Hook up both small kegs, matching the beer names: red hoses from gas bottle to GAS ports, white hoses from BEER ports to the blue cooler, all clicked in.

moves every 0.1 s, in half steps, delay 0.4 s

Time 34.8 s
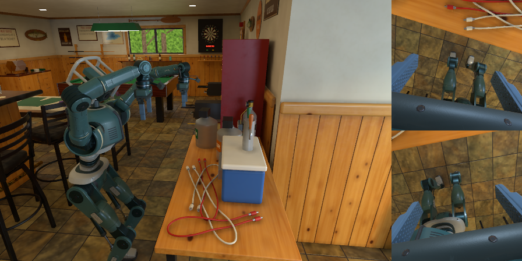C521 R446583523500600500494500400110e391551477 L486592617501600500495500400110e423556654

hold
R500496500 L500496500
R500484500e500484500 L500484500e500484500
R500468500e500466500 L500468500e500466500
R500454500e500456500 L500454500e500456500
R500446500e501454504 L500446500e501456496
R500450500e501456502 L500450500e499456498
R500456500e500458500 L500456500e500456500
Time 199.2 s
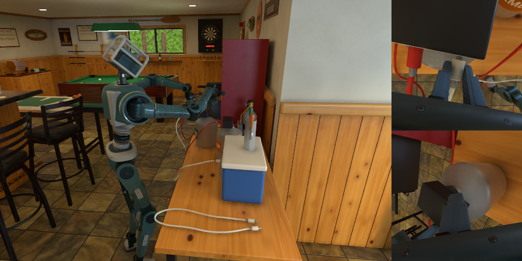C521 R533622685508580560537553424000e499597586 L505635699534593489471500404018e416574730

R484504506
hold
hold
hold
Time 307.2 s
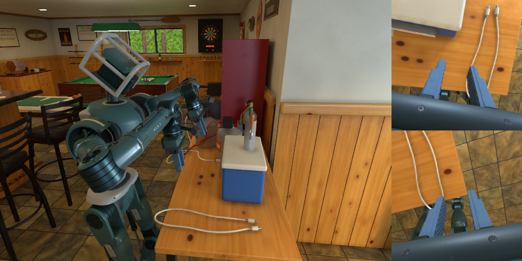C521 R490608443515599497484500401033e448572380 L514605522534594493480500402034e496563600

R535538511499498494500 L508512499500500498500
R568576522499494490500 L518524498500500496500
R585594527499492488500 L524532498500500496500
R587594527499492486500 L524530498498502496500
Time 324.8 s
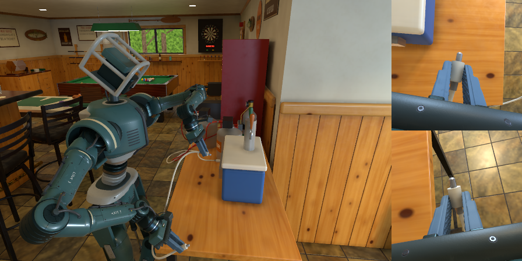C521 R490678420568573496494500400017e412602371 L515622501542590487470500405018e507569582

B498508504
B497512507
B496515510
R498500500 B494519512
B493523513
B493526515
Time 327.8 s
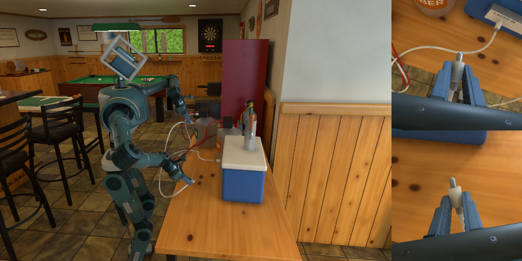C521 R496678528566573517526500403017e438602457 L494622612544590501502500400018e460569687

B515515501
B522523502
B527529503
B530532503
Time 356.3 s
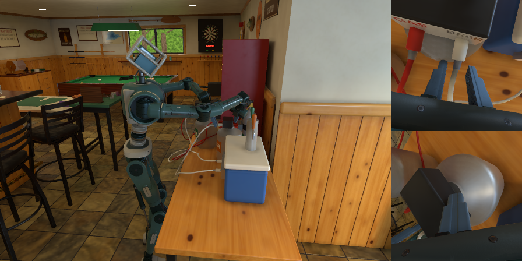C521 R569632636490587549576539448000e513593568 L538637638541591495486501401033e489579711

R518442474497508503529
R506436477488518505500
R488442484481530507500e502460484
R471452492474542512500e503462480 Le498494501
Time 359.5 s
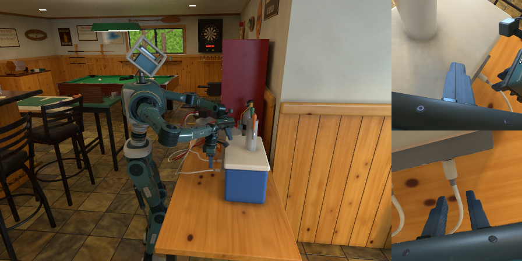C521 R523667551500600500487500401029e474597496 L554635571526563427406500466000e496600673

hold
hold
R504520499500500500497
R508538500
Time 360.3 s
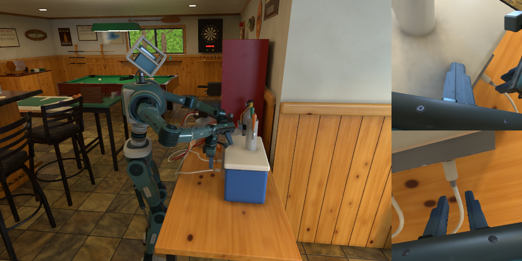C521 R524670551500600500487500401026e475598496 L554640570527562426406500467000e494605670

R500500500
R500500500500500500489
R500500500
hold
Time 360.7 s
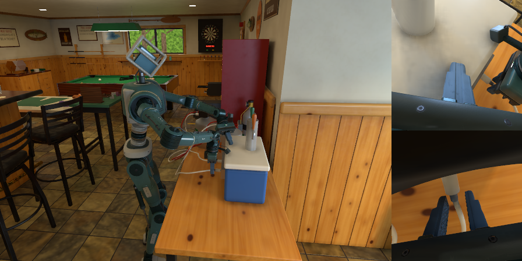C521 R525677551500600500487500401026e476601498 L554640570527562426406500466000e494605670

hold
hold
R504500499
R509500498
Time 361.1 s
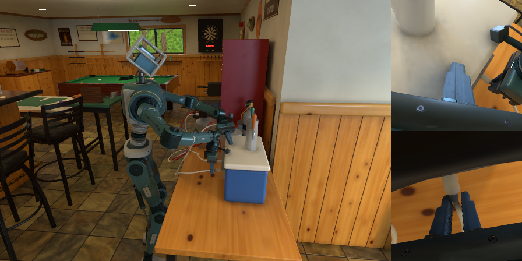C521 R525677551500600500487500401015e476601498 L554640570527562426406500466000e494605670

R513500499
R511500499
R506500500
hold
R502500501
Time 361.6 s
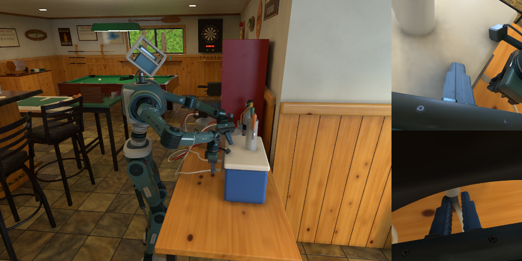C521 R526677551500600500487500401015e477601498 L554640570527562426406500466000e494605670

R502500501500500500485
hold
hold
hold
hold
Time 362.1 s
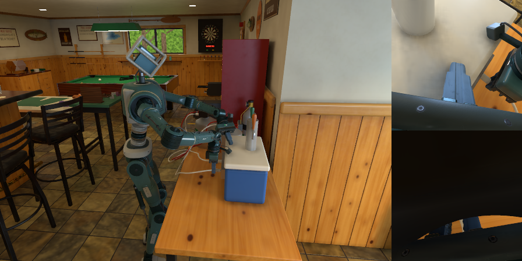C521 R527677551500600500487500401014e477601499 L554640570527562426406500466000e494605670

hold
R506498500501500498500 L495520505505502504500
R511498499 L488530507509502507500
R523494498500500492500e506492502 L488534507509502507500
R536490496499500487500 L494534507
R539490494499500487500
R528494495 L503532503
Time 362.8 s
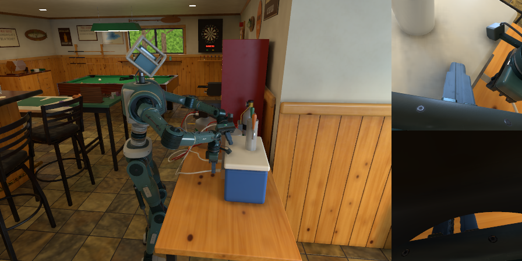C521 R527677551500600500487500401010e477601499 L554640570526562426406500467000e494605670

R515498498501500498500 L508524500503498503500
R504502499501500504500 L515514500502498501500
R502502499 L512510501502498501500
hold
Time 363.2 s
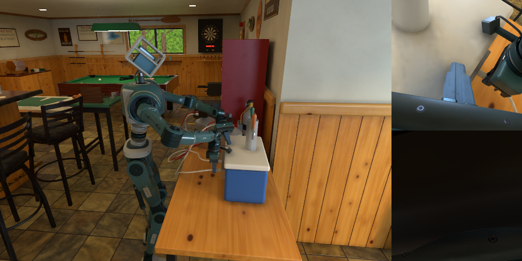C521 R528676551502600500488500401010e478601499 L552640570525563426405500468000e494605671

R504502499500500500500 L500510500
hold
hold
R500502500499500502500 L501510502502500501500
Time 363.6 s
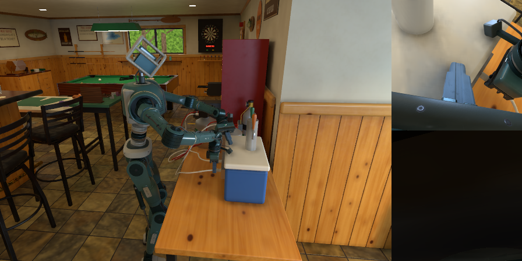C521 R528677551500600500488500401010e478601499 L554640570526562426406500467000e494605671

R496502501
hold
hold
hold
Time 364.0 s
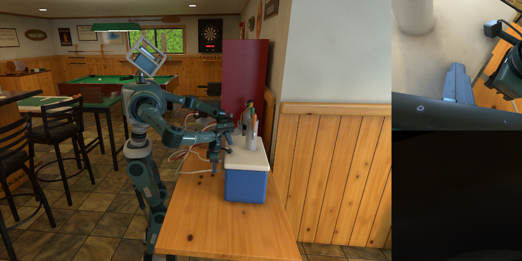C521 R528677551500600500488500401010e478601499 L554640570526562426406500467000e494605670

R496502501501500502523
hold
hold
hold
hold
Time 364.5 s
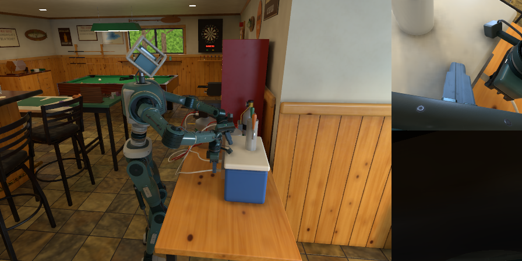C521 R528677551500600500487500401010e478601499 L554640570526562426406500467000e494605671

hold
R501484498 L498494506e505486505
R501456498 L496466513e507472521
R501430502499498498500 L494440528502498501533e511460534
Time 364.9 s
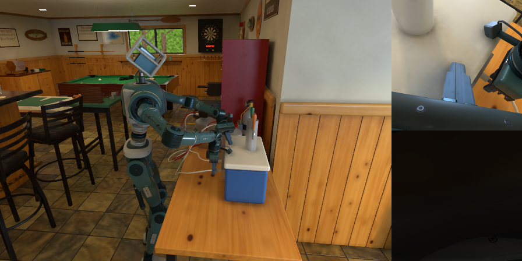C521 R528677551499600500487500401033e478601499 L554640570526562426406500467000e494605671

R500418506499496498500 L488436544504496501500
R502410515500492494500 L483448568507490504500
R505400526499488487500 L478464594513484506500
R509392536498484483500 L473476613514482508500
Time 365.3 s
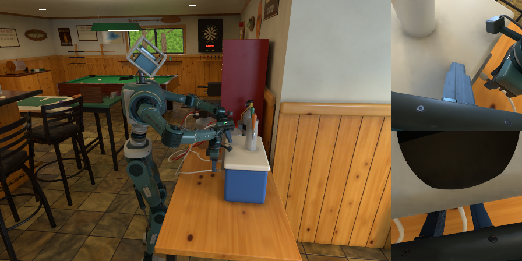C521 R528671551499600500487500401033e477599498 L554636572526563426406500467000e495602672

R510388538499484481500 L471480619514480508500e482456597
R514390541498482483500e522470510 L471480619516480509500
R517390542500482484500 L471482619516478511500
R521390543502482486500 L470480618516476511500
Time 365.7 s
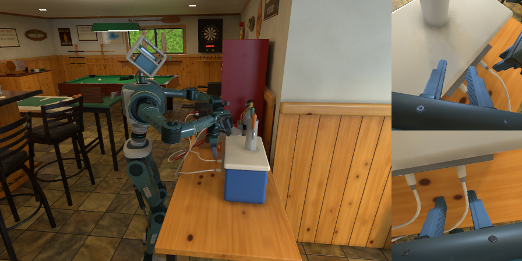C521 R529654554504600500493500400033e477594497 L550626585530567432408500460031e496593687

R523394544501484488500 L465486619517474513500
R520416534501486490500 L463482618517472515500
R510460517 L461484618518472517500
R501492502 L459486617518470517500
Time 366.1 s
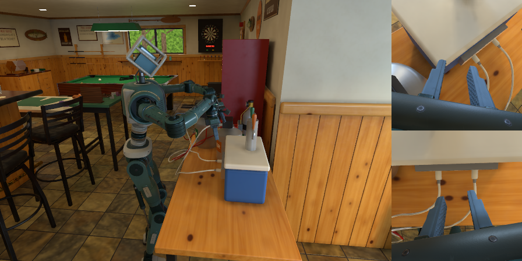C521 R532629562518598501505500400033e482588500 L544622610535575444415500447033e491584707

L457486617517466519500e447470558
L455486618515464521500e444470553
L451486617515464521500
L449486617515464523500
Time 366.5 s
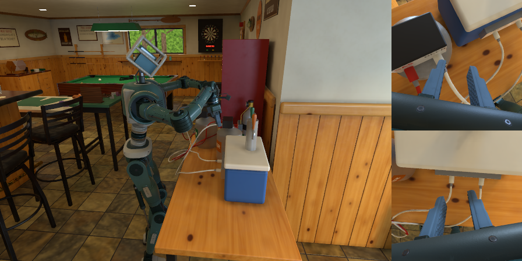C521 R535613569524597504515500401033e488584505 L537618635537584461428500431033e481578722

L450484615512464524500
L461488589509472521500
L480496544505486512500
L495500511
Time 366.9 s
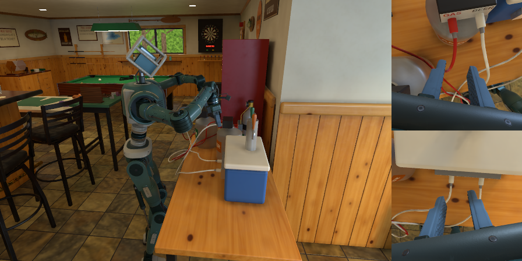C521 R535613569524597504515500401033e488584505 L526615662532593482450500413033e470573734

hold
hold
B496501500
B487503500
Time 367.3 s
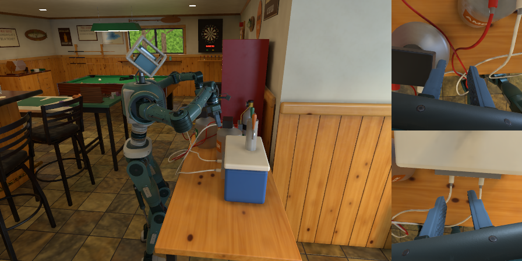C521 R535613569524597504515500401033e488584505 L519613677523597491465500406033e461572740

B473507500
B460511500
B450514500
B443516500
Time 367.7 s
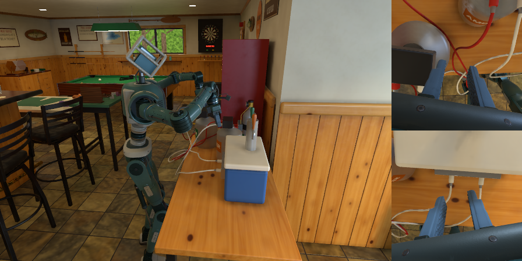C521 R535613569524597504515500401033e487584505 L519613677523597491465500406033e460572740

B441517500
B443516500
B448514500
B457511500
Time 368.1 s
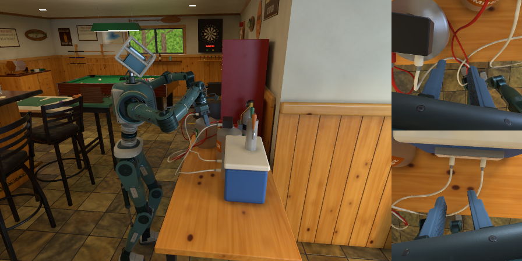C521 R516613571524597504515500401033e472584507 L500613679523597491465500406033e445572742

B470508500
B484505500
hold
hold
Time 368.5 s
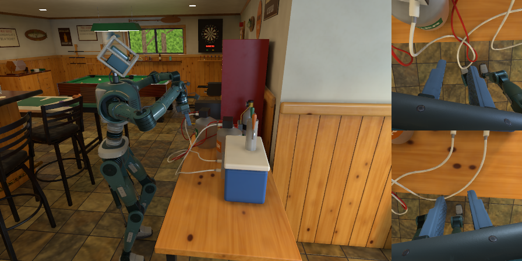C521 R492613575524597504515500401033e447584510 L476613682523597491465500406033e420572745

hold
hold
hold
hold
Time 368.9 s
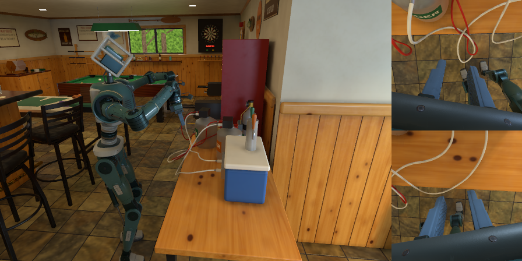C521 R485613575524597504515500401033e438584511 L469613683523597491465500406033e411572746

hold
hold
hold
hold
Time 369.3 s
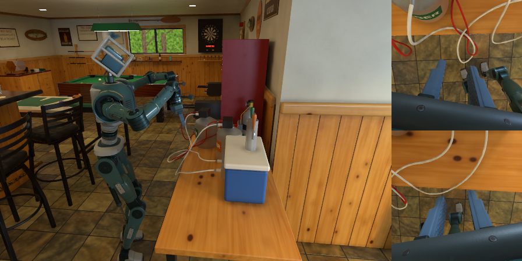C521 R486613575524597504515500401033e438584511 L470613683523597491465500406033e411572746

hold
hold
hold
hold
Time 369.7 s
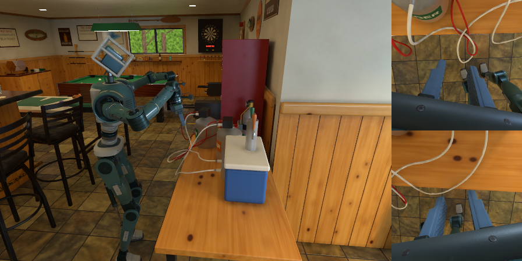C521 R486613575524597504515500401033e438584511 L470613683523597491465500406033e411572746

hold
hold
hold
hold
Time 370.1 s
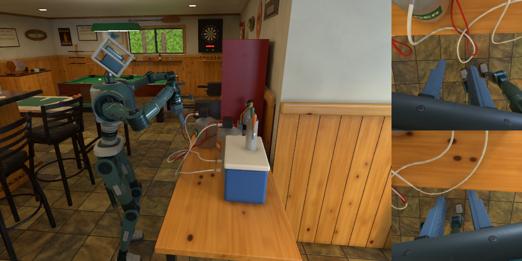C521 R486613575524597504515500401033e438584511 L470613683523597491465500406033e411572746

done
